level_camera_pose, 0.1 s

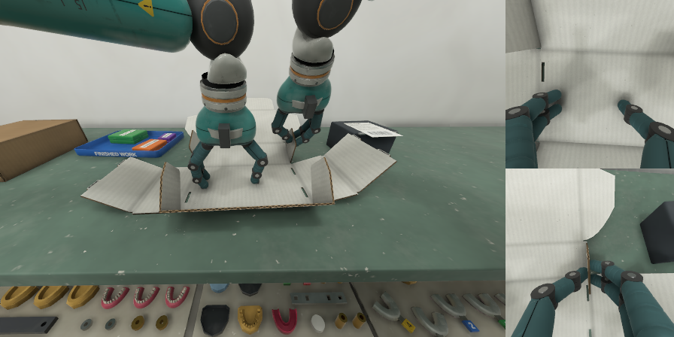R 94 131 371, 6 86 51, 99 -9 4, 0, tips 0 -9 145, 12 6 146, -12 6 146. L -45 182 280, -4 97 22, 100 3 6, 82, tips 0 50 146, 12 -49 147, -12 -49 147. Base. Head 0 30. Camera 1063, 0 50 87, 100 0 0
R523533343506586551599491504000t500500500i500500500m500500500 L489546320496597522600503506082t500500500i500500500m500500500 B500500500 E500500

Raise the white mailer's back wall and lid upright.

R523534338506586551600491504000t500511495i500491496m500490496 L488548320495597522600504507077t500496500m500502501
